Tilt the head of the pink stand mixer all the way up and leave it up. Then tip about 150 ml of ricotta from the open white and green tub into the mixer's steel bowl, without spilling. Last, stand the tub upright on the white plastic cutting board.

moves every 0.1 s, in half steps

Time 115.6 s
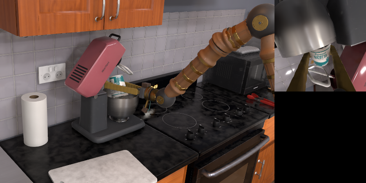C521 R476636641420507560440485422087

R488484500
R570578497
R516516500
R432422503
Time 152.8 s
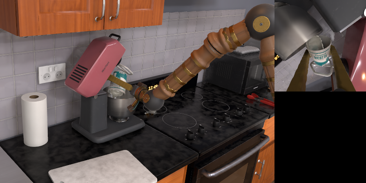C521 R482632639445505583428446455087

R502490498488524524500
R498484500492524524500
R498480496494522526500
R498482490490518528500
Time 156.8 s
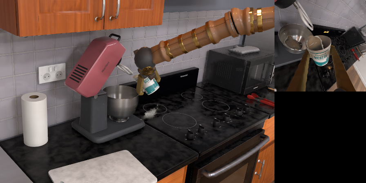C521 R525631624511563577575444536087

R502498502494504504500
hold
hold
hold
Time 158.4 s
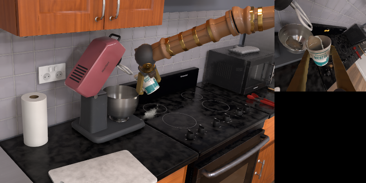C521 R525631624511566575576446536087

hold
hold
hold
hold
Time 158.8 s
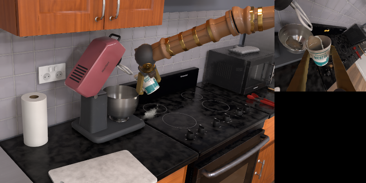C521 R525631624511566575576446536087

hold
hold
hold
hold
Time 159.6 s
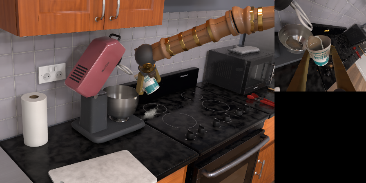C521 R525631624511566575576446536087

hold
hold
hold
hold
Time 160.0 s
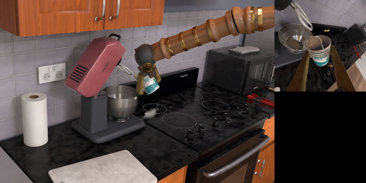C521 R525631624511566575576446536087

R500500492500500502500
R500502480500500506500
R496502464502500508500
R491504450502500512500
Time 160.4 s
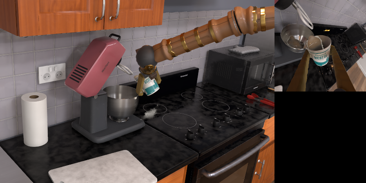C521 R525631620509565575578448535087

R485508430502500516500
R481510416504500518500
R475514406504500518500
R469518404502500520500
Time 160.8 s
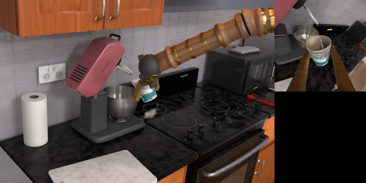C521 R521634602501562578584457533087

R463520404502500520500
R461522406502498520500
R459526408502500518500
R457528408502500518500
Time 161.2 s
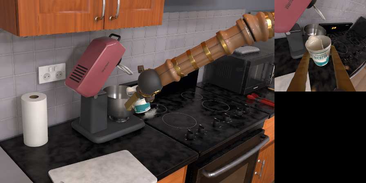C521 R512639582491559580590469532087

R455530410504500518500
R455532412504498520500
R453536414504498520500
R451540416502498520500
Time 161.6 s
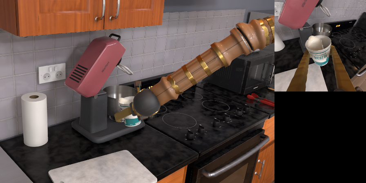C521 R502646562483553583593481531087

R451544420504500520500
R451548422504500520500
R453554426504500520500
R455560430504498520500
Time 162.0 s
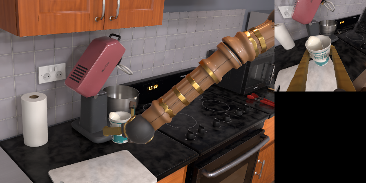C521 R492656545476547585595494530087

R457568436502498514500
R461574444500498506500
R472574460
R482570474
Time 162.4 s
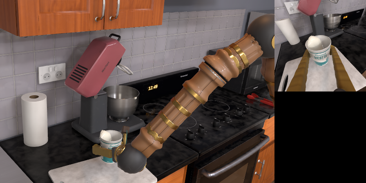C521 R484672532472544586595500531087

R490560486
R496548494
R498532498
R500522498500500502500
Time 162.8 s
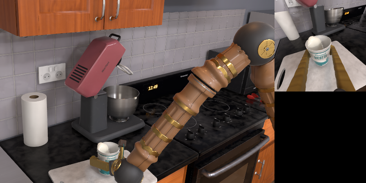C521 R482683531472544585595500531087

R500514500
R500510500500500500500
hold
hold
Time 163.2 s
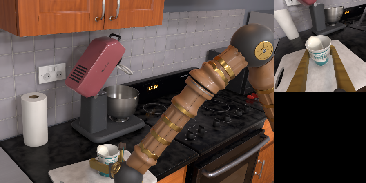C521 R482685530472544585595500531087

hold
hold
hold
hold
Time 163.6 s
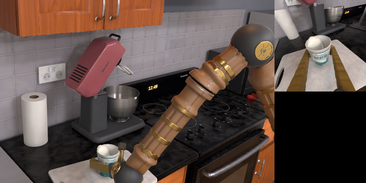C521 R482685530472544585595500531087

hold
hold
hold
hold
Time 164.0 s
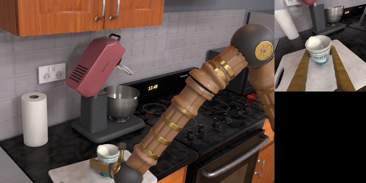C521 R482685530472544585595500531087

hold
hold
hold
hold
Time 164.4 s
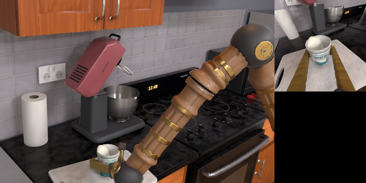C521 R482685530472544585595500531087

hold
hold
hold
hold
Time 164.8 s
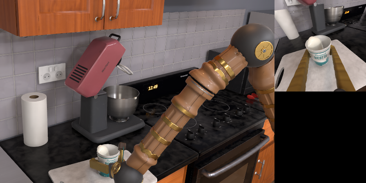C521 R482685530472544585595500531087

hold
hold
hold
hold
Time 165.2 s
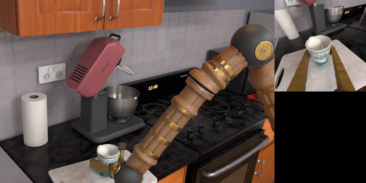C521 R482685530472544585595500531087

hold
hold
hold
hold
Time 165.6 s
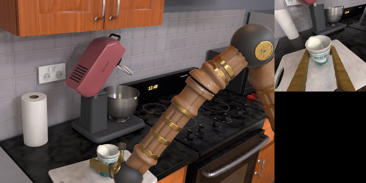C521 R482685530472544585595500531087

hold
hold
hold
hold
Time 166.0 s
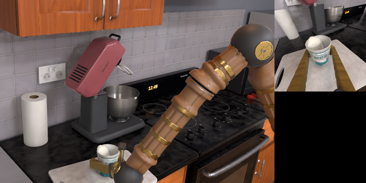C521 R482685530472544585595500531087

hold
hold
hold
hold
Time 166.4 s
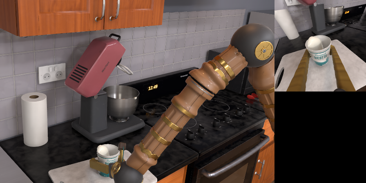C521 R482685530472544585595500531087

hold
hold
hold
hold
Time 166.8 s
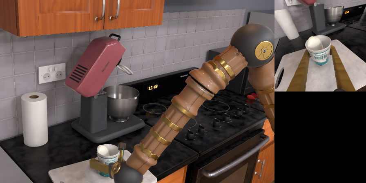C521 R482685530472544585595500531087

hold
hold
hold
hold
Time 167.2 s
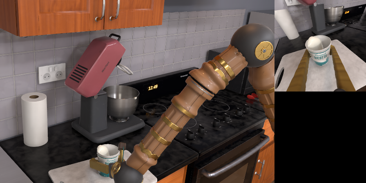C521 R482685530472544585595500531087

hold
hold
hold
hold
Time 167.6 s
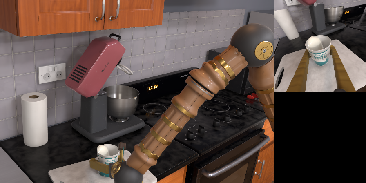C521 R482685530472544585595500531087

hold
hold
R500502500500500500538
R500500500
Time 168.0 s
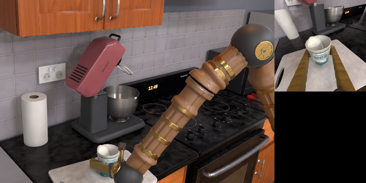C521 R482685530472544585595500531087

hold
hold
hold
hold
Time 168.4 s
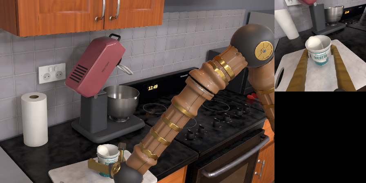C521 R482686530472544585595500531107

hold
hold
hold
hold
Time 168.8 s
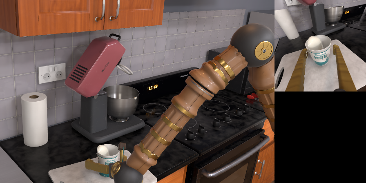C521 R482686530472544585595500531125

R502496494
R506490486500500500504
R510482472
R514474460500500500508
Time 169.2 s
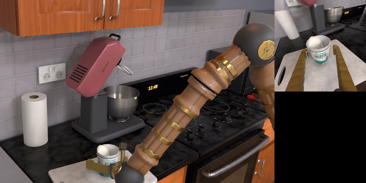C521 R483684527472544585595500531125

R517464444
R521456432500500500511
R523444430
R523434432500502500503
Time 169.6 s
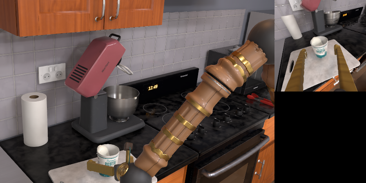C521 R488674513471544585595500532136

R521428440
R517428450
R514440462
R510452472
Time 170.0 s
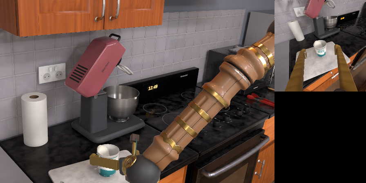C521 R492659502472544585595500531138

R506468480500500500500
R504480488
R502490494
hold
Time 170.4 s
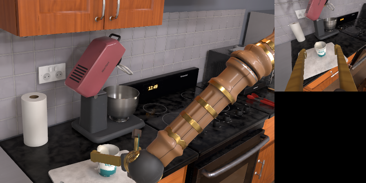C521 R493654498472544585595501531138

hold
hold
hold
hold
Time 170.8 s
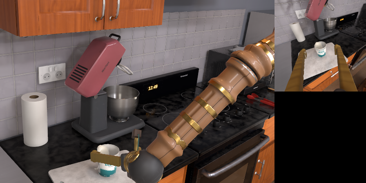C521 R493654498472544585595500531138

hold
hold
hold
hold
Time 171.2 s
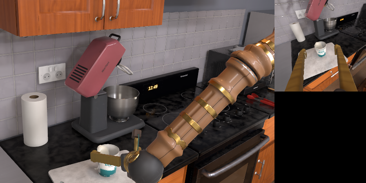C521 R493654498472544585595500531138

hold
hold
hold
hold
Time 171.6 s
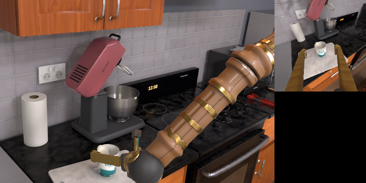C521 R493654498472544585595500531138

hold
hold
hold
hold
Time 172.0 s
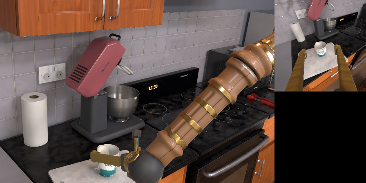C521 R493654498472544585595500531138

hold
hold
hold
hold
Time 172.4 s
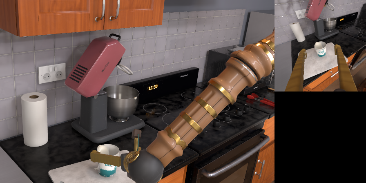C521 R493654498472544585595500531138

done
